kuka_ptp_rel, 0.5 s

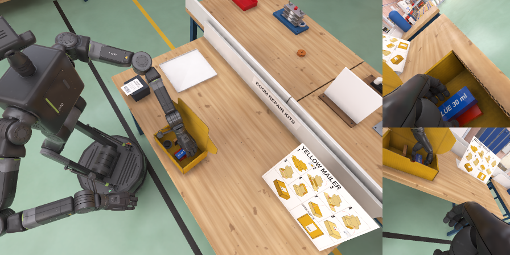R joints 14 68 -25 115 63 -53 9, 415 -313 937, 0 4 -100, 90 43 2, 54, tips 15 13 124, 21 81 125, 4 82 126, -13 82 122, -27 84 109. L joints 77 13 -112 56 82 -26 16, 603 28 839, 0 0 -100, -80 60 0, 47, tips 15 -16 125, 21 -78 126, 4 -78 126, -13 -79 122, -28 -80 109. Torso joints 375. Base. Camera 743 -449 2060, -10 45 -89, 97 25 1

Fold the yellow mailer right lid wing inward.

R: PTP_REL {A1 0.01, A2 0.07, A3 0.04, A4 0.06, A5 0.06, A6 -0.02, A7 0.03}
R: GRIP(54.2)
L: PTP_REL {A1 12.14, A2 4.66, A3 -2.92, A4 19.65, A5 -12.24, A6 -7.49, A7 24.94}
L: GRIP(47.7)
